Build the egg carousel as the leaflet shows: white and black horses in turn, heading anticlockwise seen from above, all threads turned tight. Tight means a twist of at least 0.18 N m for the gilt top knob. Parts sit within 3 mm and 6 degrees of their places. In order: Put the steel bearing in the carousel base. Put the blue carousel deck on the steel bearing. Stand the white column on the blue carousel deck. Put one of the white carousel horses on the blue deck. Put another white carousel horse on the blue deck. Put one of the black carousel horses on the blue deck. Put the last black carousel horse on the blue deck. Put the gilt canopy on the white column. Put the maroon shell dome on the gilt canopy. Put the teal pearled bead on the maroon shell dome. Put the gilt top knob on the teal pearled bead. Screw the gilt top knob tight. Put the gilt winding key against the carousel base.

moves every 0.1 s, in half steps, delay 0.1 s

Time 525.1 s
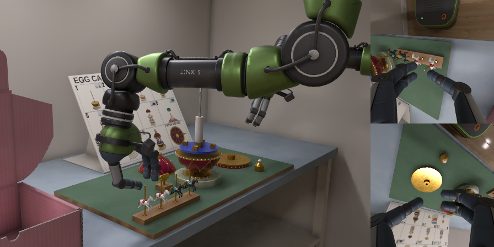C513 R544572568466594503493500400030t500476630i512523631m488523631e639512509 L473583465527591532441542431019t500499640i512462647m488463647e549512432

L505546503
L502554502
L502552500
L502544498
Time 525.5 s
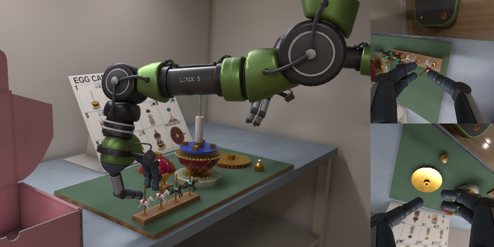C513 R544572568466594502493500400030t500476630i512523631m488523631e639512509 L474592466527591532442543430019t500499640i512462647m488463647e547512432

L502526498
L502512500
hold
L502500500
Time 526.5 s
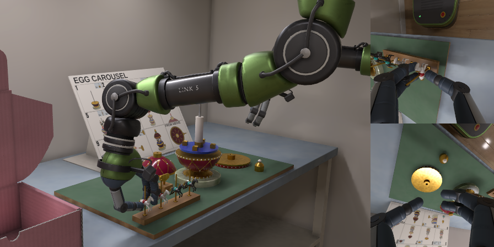C513 R544572568466594502493500400030t500476630i512523631m488523631e639512509 L474596466527591533442542430007t500493637i512468647m488469647e546511433

Lt500495496i500508499m500506499
Lt500493494i500511498m500508498
Lt500492493i500512498m500510498
Lt500491493i500512497m500511497
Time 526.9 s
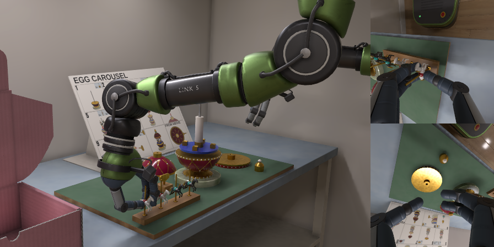C513 R544572568466594502493500400030t500476630i512523631m488523631e639512509 L474596466527591533442542430004t500492635i512470647m488470647e546511433

Lt500491493m500512497
Lt500491494
hold
hold
L502480500
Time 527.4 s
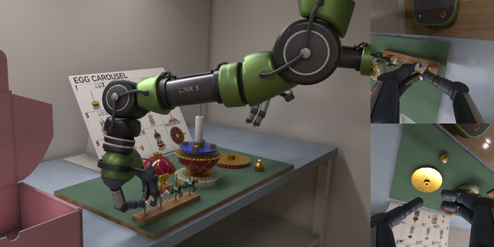C513 R544572568466594502493500400030t500476630i512523631m488523631e639512509 L474596466527591533442542430003t500491634i512470647m488470647e546511433

L498464502
L488454522500510500500
L477454546500522498500
L474458571502532498500t500501502i500503500m500502500
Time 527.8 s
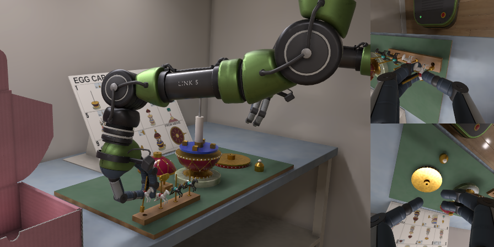C513 R544572568466594503493500400030t500476630i512523631m488523631e639512509 L472590469529591531439542433002t500490633i512470647m488470647e545511434

L478462587501540496500t500503503i500504499m500504499
L492462595501542496500t500503504i500506498m500506499
L506460596501544496500i500508498m500509498
L522460596501544496500t500498500i500509498m500510498
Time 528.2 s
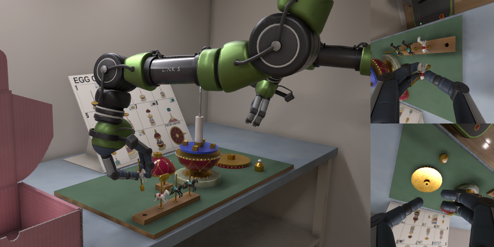C513 R544572568466594503493500400030t500476630i512523631m488523631e639512509 L470584484538590523426544450006t500495638i512471647m488471647e537509440

L529458597503544495500t500494496i500510498m500511498
L535458598503544495500
L537458599503544495500
L539458601501544496500i500501499m500500499
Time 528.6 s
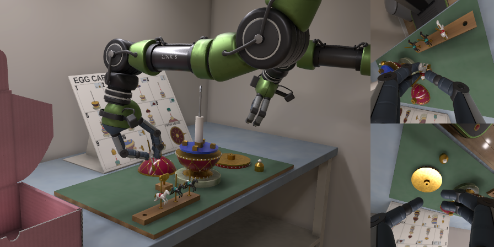C513 R544572568466594503493500400030t500476630i512523631m488523631e639512509 L474578499544589515417546469005t500494638i512471647m488472647e534507446

L539458599501544496500m500501499
L539458599501544496500i500503499m500502498
L539458599503544495500t500495497i500506499m500505498
L539458599503544495500t500495496i500510499m500508498
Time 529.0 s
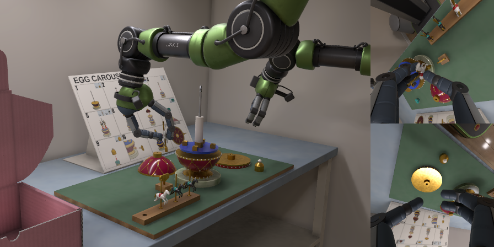C513 R544572568466594503493500400030t500476630i512523631m488523631e639512509 L481570518549587501413549494005t500492636i512469647m488469646e530503458

L541460597503544495500t500494495i500511498m500511498
L542468592501542496500
L545478584502538498500
L540498556502528498500i500503499m500503500
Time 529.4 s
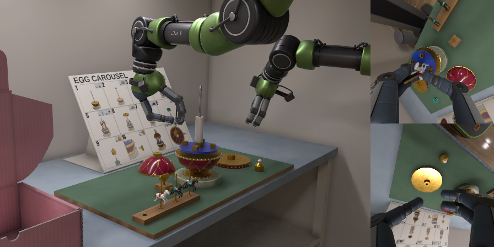C513 R544572568466594503493500400030t500476630i512523631m488523631e639512509 L488564534550586489416551517003t500491634i512470647m488470647e528497469

L533516529i500505499m500505500
L521518507i500507498m500508500
Li500511498m500510499
Li500512497m500512497
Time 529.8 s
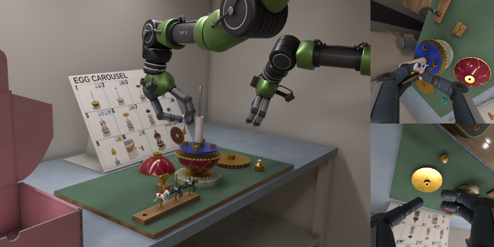C513 R544572568466594502493500400030t500476630i512523631m488523631e639512509 L492567538550586486417552523003t500490634i512469647m488469648e529495472

Lm500512497
hold
hold
L502508498499502496500
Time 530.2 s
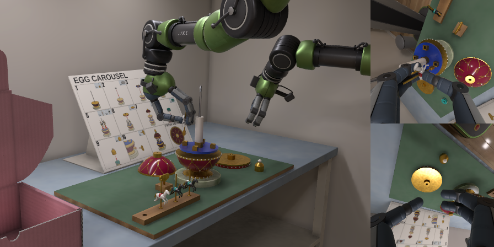C513 R544572568466594502493500400030t500476630i512523631m488523631e639512509 L492567538550586486417551523003t500490634i512470647m488471647e529496472

L502516498499502492500
L504520497498502490500
L504518497498500490500
L504516497
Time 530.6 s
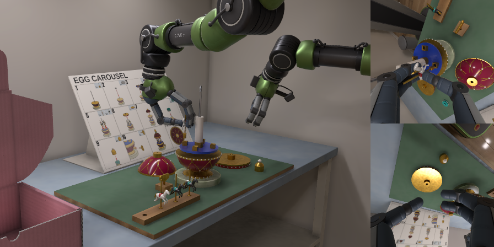C513 R544572568466594502493500400030t500476630i512523631m488523631e639512509 L493569538553583485420555523003t500490634i512470647m488471647e527494474

L502512498
L502510498
L502510498
hold
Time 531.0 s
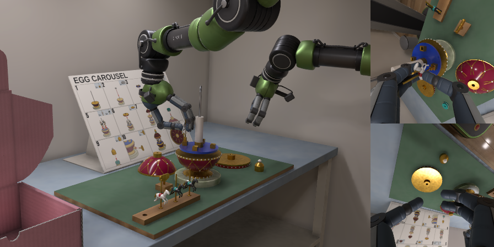C513 R544572568466594502493500400030t500476630i512523631m488523631e639512509 L493572538555582485421557523003t500490634i512470647m488471647e526492475

hold
hold
hold
L502504498
L502510498
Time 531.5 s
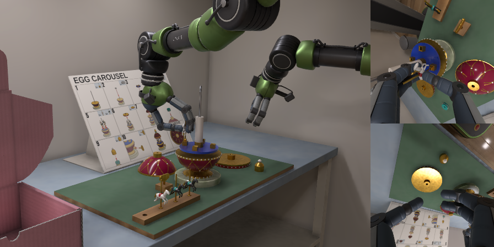C513 R544572568466594502493500400030t500476630i512523631m488523631e639512509 L493573538555582485421557523003t500490634i512470647m488471647e525492475

L502510498
hold
hold
hold
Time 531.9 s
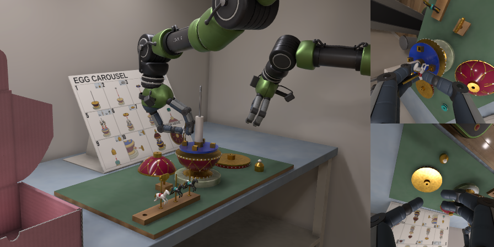C513 R544572568466594502493500400030t500476630i512523631m488523631e639512509 L493574538555582485421557523002t500490634i512470647m488471647e525491476

hold
hold
Lt500514509i500490500m500490500
Lt500515509
Lt500516508i500489500m500489500
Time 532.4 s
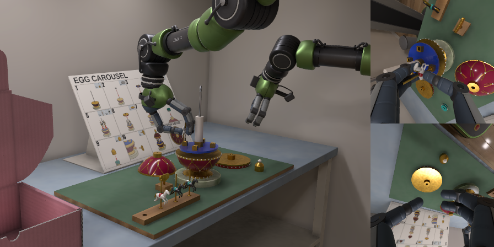C513 R544572568466594502493500400030t500476630i512523631m488523631e639512509 L493574538555582485421557522017t500499640i512465647m488465647e525491476

Lt500508504i500494500m500494500
Lt500498500i500499500m500499500
Lt500494498i500502500m500502499
Lt500493497i500503500
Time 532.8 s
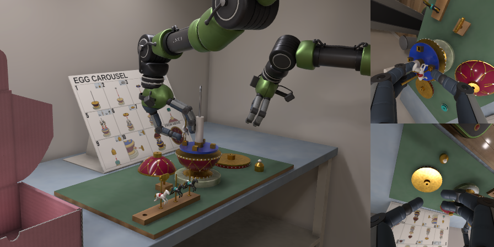C513 R544572568466594502493500400030t500476630i512523631m488523631e639512509 L493574538555582485421557523027t500504643i512460647m488460647e525491476

hold
hold
hold
hold
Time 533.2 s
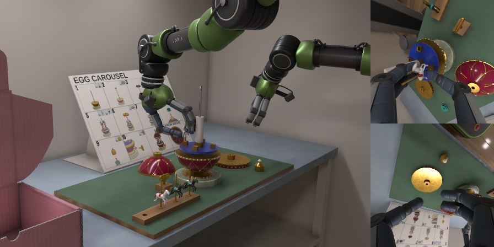C513 R544572568466594502493500400030t500476630i512523631m488523631e639512509 L493574538555582485421557523020t500499641i512462647m488462647e525491476

hold
hold
R513498514 L502480498
R525498530 L500462498
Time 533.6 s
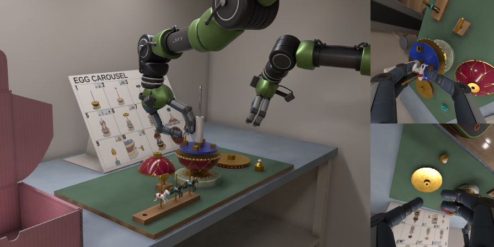C513 R544572568466594502493500400030t500476630i512523631m488523631e639512509 L493574538555582485421557522019t500499640i512462647m488462647e525491476

R543498550 L500436498
R553500562 L495422497
R550500558 L474418492500496500500
R540500546 L450428482498490500500
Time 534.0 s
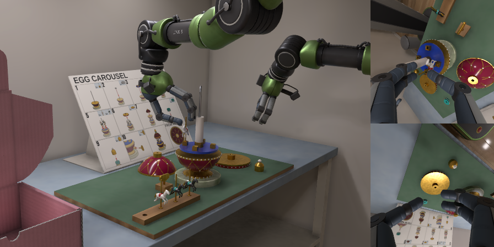C513 R552572578466594502493500400030t500476630i512523631m488523631e639512507 L491562538555583485421556522019t500499640i512462647m488462647e526494473

R523498527 L439456453498478502500
L440484423497466505500
L446504400497460507500
L451510391497456507500
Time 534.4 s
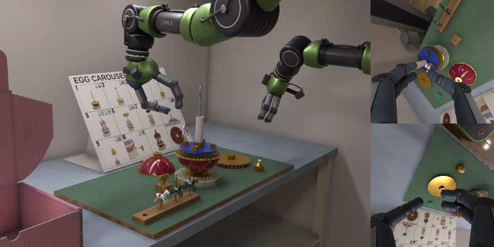C513 R555572582466594502493500400030t500476630i512523631m488523631e639512506 L481557528554584494417555508019t500499640i512462647m488462647e525497466

L453512390499456506500
L455514390497456507500
R502500500 L455516392497456507500
L458516396497456507500
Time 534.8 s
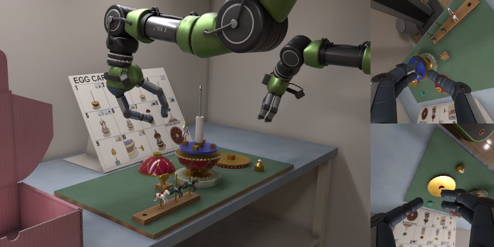C513 R555572581466594502493500400030t500476630i512523631m488523631e639512506 L473560509551586507416552485019t500499640i512462647m488462647e527502454

L467520398497456507500
L475524403497456507500
L491530408497456507500
L504536414497456507500
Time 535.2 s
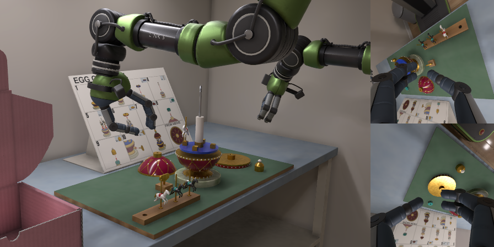C513 R555572581466594502493500400030t500476630i512523631m488523631e639512506 L468564493545588519421548462019t500499640i512462647m488462647e531506445

L524546425497456507500
L542554434497456507500
L557564444497456507500
L567570450497458507500
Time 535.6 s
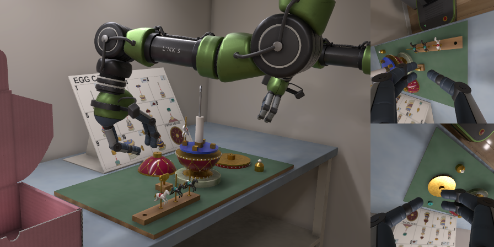C513 R555572581466594502493500400030t500476630i512523631m488523631e639512506 L472572482536589527430545444019t500499640i512462647m488462647e539510439

L562576461499466506500
L548578472499476504500
L528576483498486502500
L513572494
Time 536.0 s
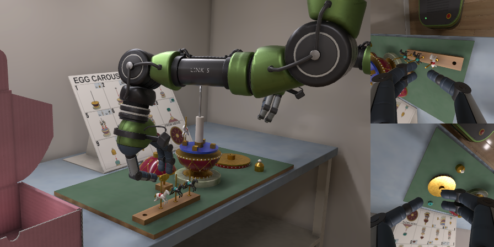C513 R555572581466594503493500400030t500476630i512523631m488523631e638512506 L481586476527590533442543431019t500499640i512462647m488462647e552512432

L504562499
L502550500
L502532498
L502514498
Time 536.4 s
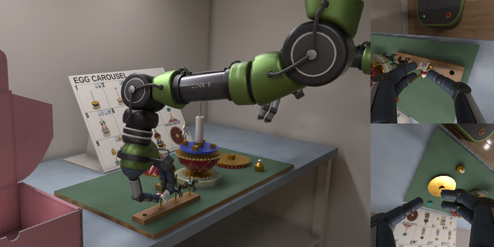C513 R555572581466594502493500400030t500476630i512523631m488523631e638512506 L482596476527591532442542430019t500499640i512462647m488462647e550512433

hold
hold
hold
Lt500492494i500508499m500509500
Li500510499
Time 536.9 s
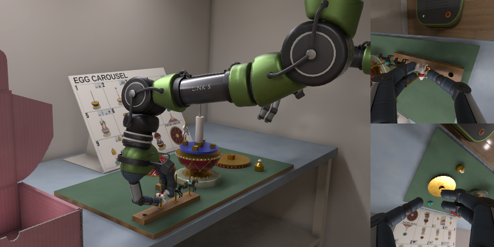C513 R555572581466594502493500400030t500476630i512523631m488523631e638512506 L482596475527591532442542430019t500499640i512462647m488462647e550512433

Li500509500m500509500
Lt500497498
Lt500495498i500507501m500507500
Lt500493497i500509500m500509499
